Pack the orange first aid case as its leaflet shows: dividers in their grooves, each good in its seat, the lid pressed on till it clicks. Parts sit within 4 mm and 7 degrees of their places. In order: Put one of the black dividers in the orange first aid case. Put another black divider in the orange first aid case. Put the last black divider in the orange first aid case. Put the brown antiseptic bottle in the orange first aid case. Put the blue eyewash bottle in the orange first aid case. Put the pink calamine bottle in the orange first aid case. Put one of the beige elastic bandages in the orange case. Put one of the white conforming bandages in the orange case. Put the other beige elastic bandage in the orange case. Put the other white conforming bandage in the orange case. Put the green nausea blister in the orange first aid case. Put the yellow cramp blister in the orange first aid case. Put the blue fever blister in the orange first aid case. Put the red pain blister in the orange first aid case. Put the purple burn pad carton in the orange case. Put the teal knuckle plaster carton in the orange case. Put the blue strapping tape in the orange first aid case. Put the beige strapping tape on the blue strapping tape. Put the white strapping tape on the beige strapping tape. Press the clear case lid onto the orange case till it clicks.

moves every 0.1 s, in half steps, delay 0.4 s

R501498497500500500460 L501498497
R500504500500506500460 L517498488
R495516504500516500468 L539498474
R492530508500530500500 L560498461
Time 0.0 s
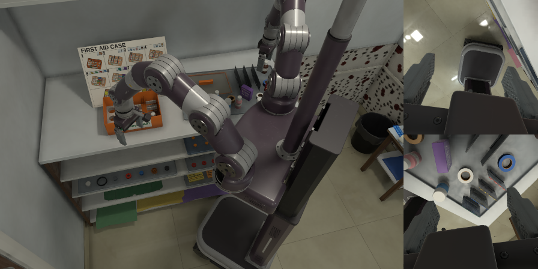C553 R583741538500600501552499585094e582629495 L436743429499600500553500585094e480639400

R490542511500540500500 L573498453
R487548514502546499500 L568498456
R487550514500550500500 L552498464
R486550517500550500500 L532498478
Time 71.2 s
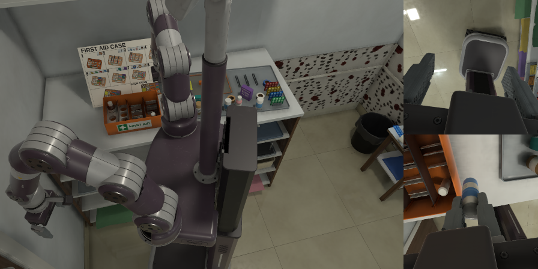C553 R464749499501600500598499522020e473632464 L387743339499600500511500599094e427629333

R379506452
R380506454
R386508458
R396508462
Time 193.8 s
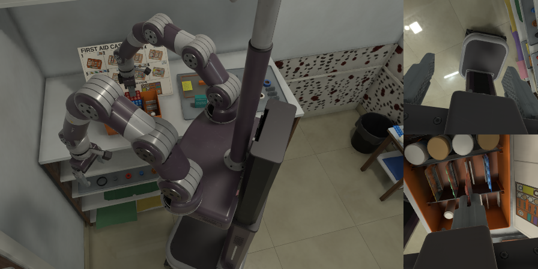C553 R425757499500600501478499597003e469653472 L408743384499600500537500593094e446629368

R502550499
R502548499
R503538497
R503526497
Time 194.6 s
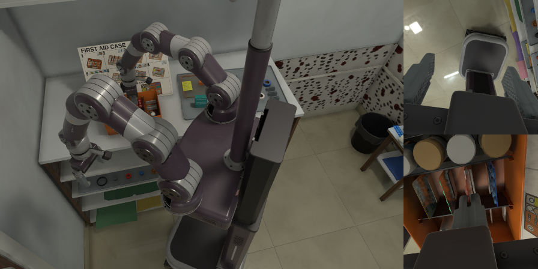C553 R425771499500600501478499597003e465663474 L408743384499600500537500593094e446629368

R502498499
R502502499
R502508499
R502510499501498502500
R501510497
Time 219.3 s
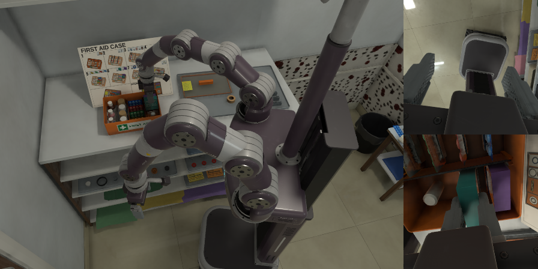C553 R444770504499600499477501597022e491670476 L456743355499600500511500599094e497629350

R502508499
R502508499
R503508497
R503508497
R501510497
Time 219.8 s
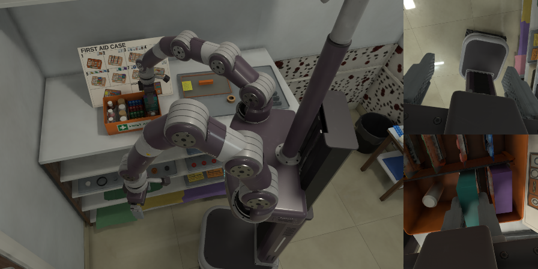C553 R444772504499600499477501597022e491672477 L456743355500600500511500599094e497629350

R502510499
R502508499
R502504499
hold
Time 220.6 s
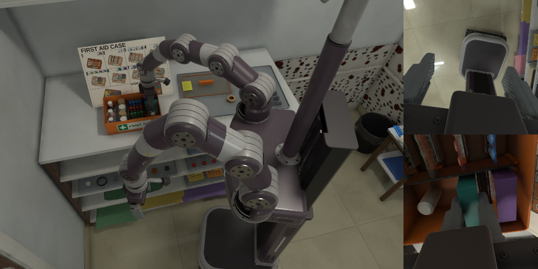C553 R444777504499600499477501597022e491675477 L456743355499600500511500599094e497629350

hold
hold
hold
hold
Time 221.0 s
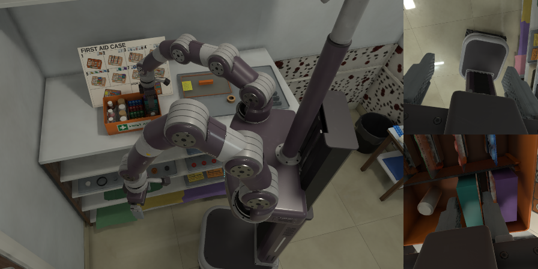C553 R444777504499600499477501597032e490675477 L456743355500600500511500599094e497629350

R504484498
R502472499
R502458499
R506450499500502500535
R529446507500506500500
R557454517499510498500
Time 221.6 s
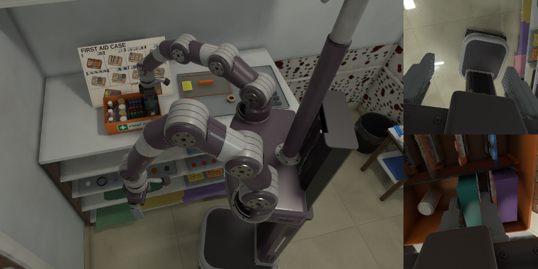C553 R444776504499600499477501597027e491675477 L456743356500600500511500599094e497629350

R589472529499516498500
R613488536499522498500
R624498540499524498500
R624498540499524498500
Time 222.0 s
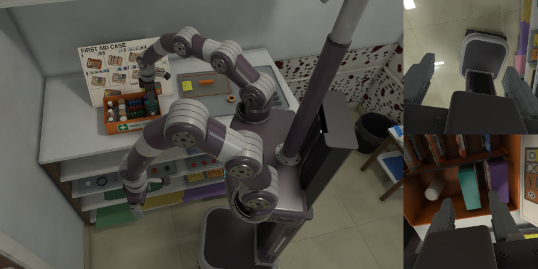C553 R446766505499600499479501598062e493666477 L456743355500600500511500599094e497629350

R626498539499524498500
R625498538501524497500
R623500538501524497500
R624500540501524497500
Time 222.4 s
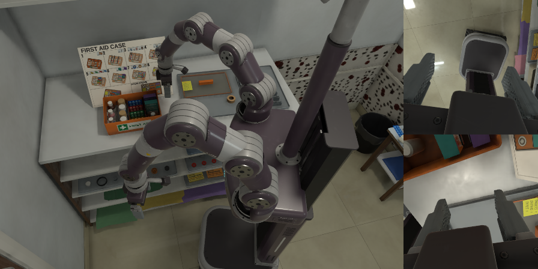C553 R468763512499600499494501600062e505655482 L456743355500600500511500599094e497629350

R623500538501524497500
R623500538501524497500
R621498539501524497500
R625498542499524498500
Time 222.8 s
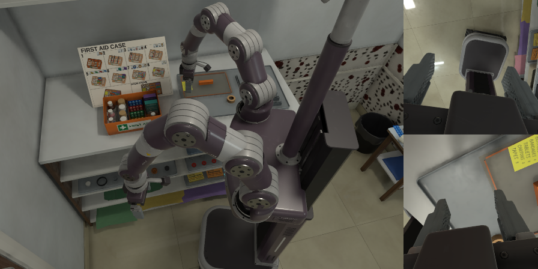C553 R495763521498600499512501599062e519650489 L456743355500600500511500599094e497629350

R624500540499524498500
R626502539501524497500
R626502539503524497500
R624504540501524497500
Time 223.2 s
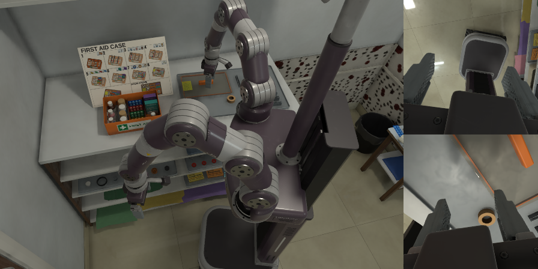C553 R517763529499600499527501596062e535648495 L456743356500600500511500599094e497629350

R624504540501524497500
R625506542501524497500
R625508542501524497500
R622508541501524497500
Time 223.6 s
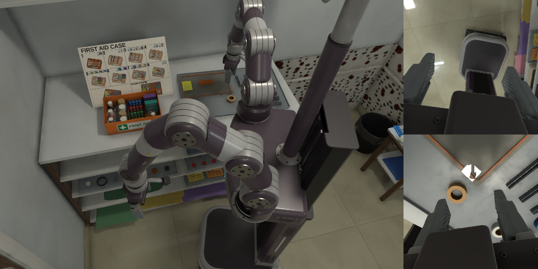C553 R547764539499600499546501589062e551650500 L456743356500600500511500599094e497629350

R616506537503522497500
R606506535503520497500
R580504524502516499500
R553502516502510499500
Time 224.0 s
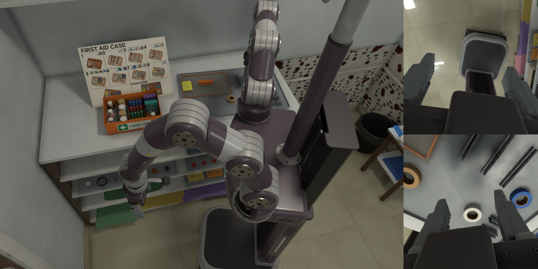C553 R574765549499600499561502579062e567656504 L457743356500600500511500599094e497629350

R525500509501504497500
R510500502501502497500
hold
hold
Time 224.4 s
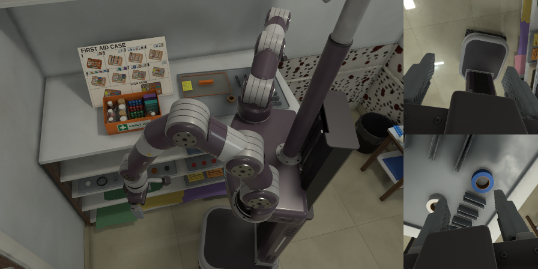C553 R595767556499600499572501570062e579664506 L457743356499600500511500599094e497629350

R502518499
R502542499
R502560499
R504566498
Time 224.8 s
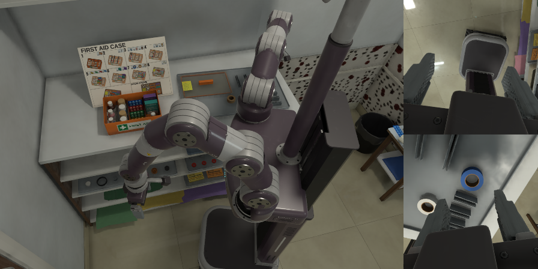C553 R598767557500600500573500568062e580666507 L457743356499600500511500599094e497629350

R503562497
R501552497
R501542497
R501536497
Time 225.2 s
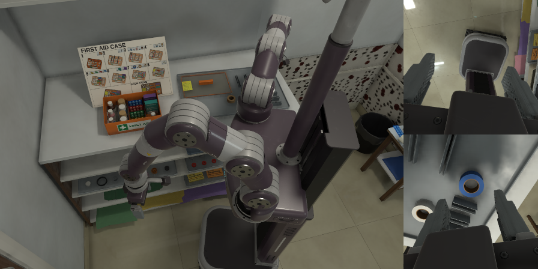C553 R599775557500600500573500568062e581673508 L457743356499600500511500599094e497629350

R499520498
hold
R499498498
R501498497500500500470
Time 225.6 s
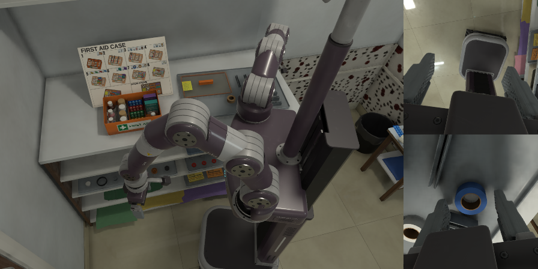C553 R599787557500600499573500568062e582683510 L457743356499600500511500599094e497629350

hold
hold
hold
hold
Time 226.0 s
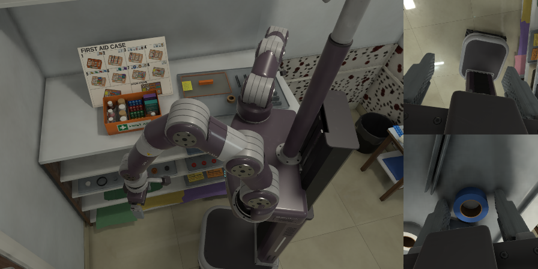C553 R599790557500600500573500568062e582685510 L457743356499600500511500599094e497629350

hold
R499474498
R500450500
R500430500
R499422498
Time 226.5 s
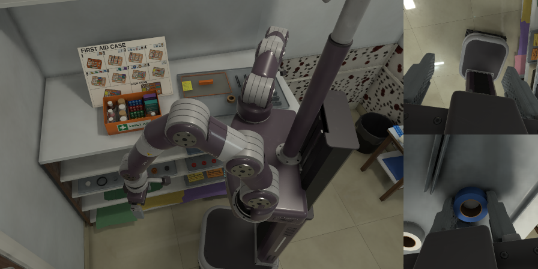C553 R599790557500600500573500568043e582686510 L457743356499600500511500599094e497629350

R499418498
R496422495
R471432484500492500500
R441448469498486501500
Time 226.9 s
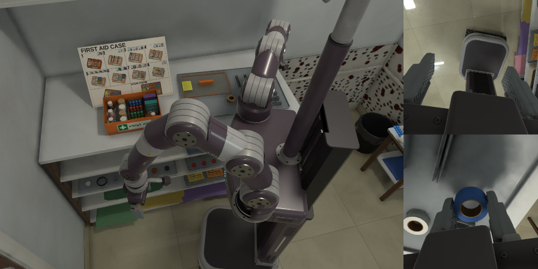C553 R599779557500600500573500568043e582678509 L457743356499600500511500599094e497629350

R410468452498478501500
R390488441498474501500
R379498437496472502500
R378498435496470502500
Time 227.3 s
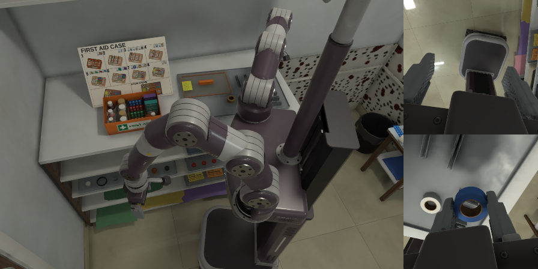C553 R595764555501600501571499571043e579664506 L457743356499600500511500599094e497629350

R378498435496470502500
R381498436497472503500
R382500438497472503500
R381500436499470503500
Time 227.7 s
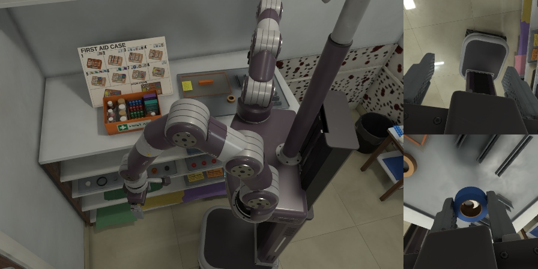C553 R571762543501600500556500583043e567652501 L456743355499600500511500599094e497629350

R382500438499470503500
R381500436496470502500
R382500438496470502500
R382502438497472503500
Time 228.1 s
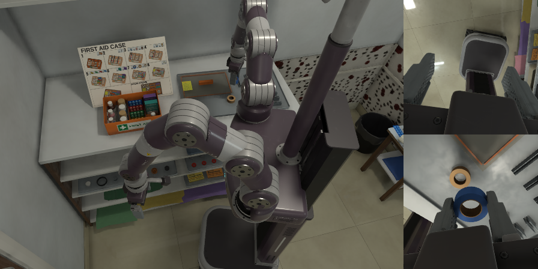C553 R546762530501600499537501593043e551646496 L456743356499600500511500599094e497629350

R381504436497472503500
R382504438497470503500
R382506438498470505500
R384508437498472505500
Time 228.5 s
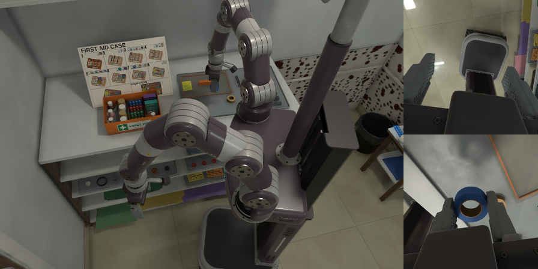C553 R520763517502600498516502599043e534644490 L456743356499600500511500599094e497629350

R388506442499474503500
R396506447499476503500
R421504458497480503500
R446502471497486503500
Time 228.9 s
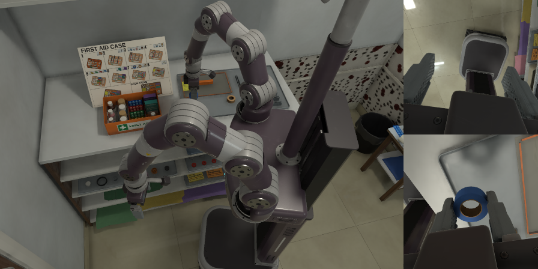C553 R494764504501600497494503600043e518646482 L456743356499600500511500599094e497629350

R476500484
hold
hold
hold
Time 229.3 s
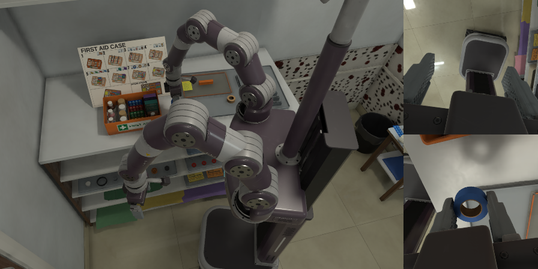C553 R474766494501600496478504598043e505650474 L456743355499600500511500599094e497629350

B501500500
B509503500
B522507499
R495500498 B535511499
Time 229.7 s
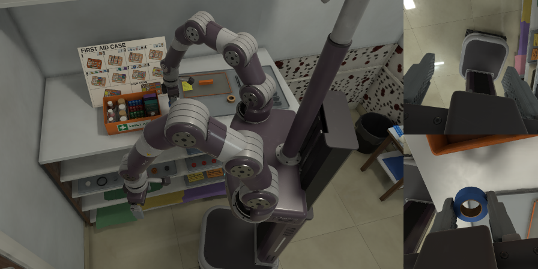C553 R473766492500600495477505597043e504651473 L456743355499600500511500599094e497629350

B544514499
B545514498
B538512498
B524508499
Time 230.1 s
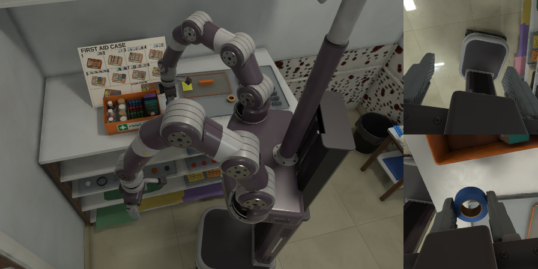C553 R468765492500600495477504597043e500651473 L452742355499600500511500599094e492629349

B510503500
hold
hold
hold
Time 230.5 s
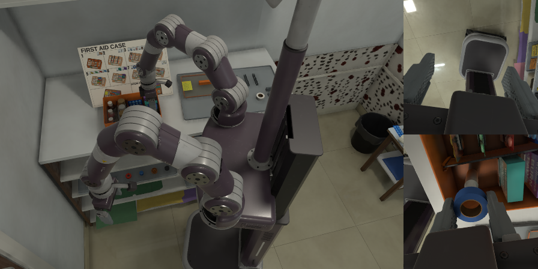C553 R447766488501600496478505597043e481651469 L430744351500600500511500599094e474629346

hold
hold
hold
hold
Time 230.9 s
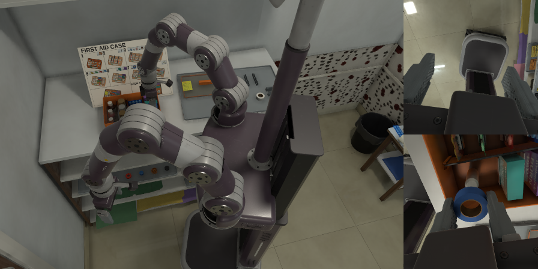C553 R449765488500600495478505597043e479650469 L432742351499600500511500599094e472629345

hold
hold
R502510499
R502520499499500503500
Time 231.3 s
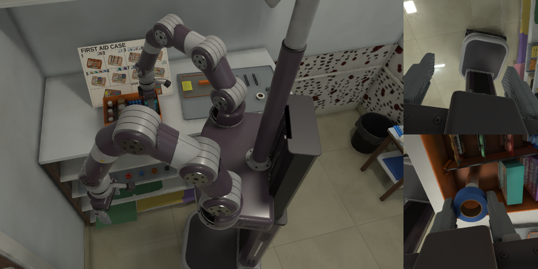C553 R447766488501600496478505597043e479651469 L430743351500600500511500599094e471629345

R504528498
R504530498
R504526498
R501518497
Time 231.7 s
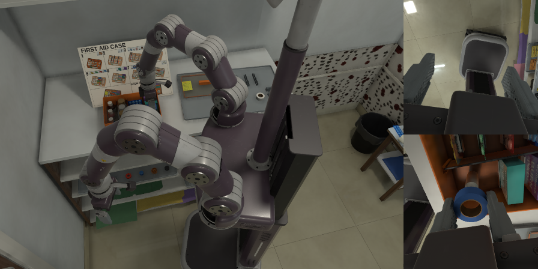C553 R448768488500600495478505597043e479651469 L431743351500600500511500599094e471629345

hold
hold
hold
R502498499
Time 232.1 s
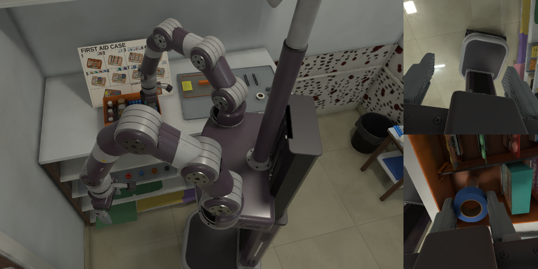C553 R448773488499600495478505597043e477656471 L431743351499600500511500599094e471629345

hold
R502502499
R502508499
R502510499
R502510499
R502508499
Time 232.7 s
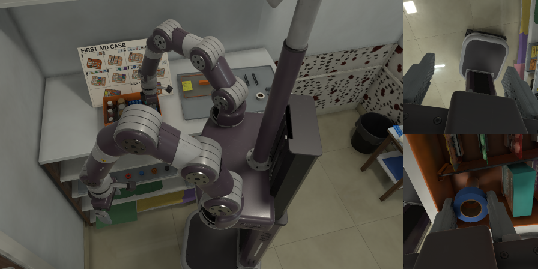C553 R448774488499600495478505597043e477657471 L431743351499600500511500599094e471629345

R501508497
R501510497
R502510499
R504508498
